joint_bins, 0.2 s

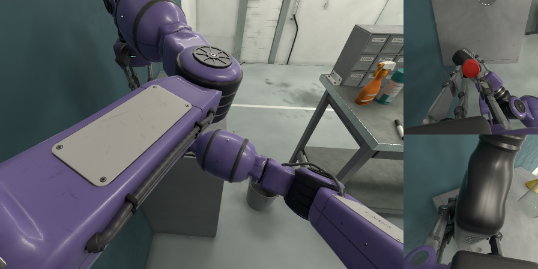R joints 61 17 -59 82 -159 42 -144, 623 238 977, 60 60 -53, 71 -70 1, 56. L joints 107 -11 95 78 96 102 146, 623 233 1156, 0 0 -100, 18 -98 0, 27. Torso joints 536. Camera 105 7 1483, 72 6 -69, 8 -100 0

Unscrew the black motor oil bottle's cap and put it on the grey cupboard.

127 128 129 129 126 128 129 192 131 131 132 109 128 124 112 44 128
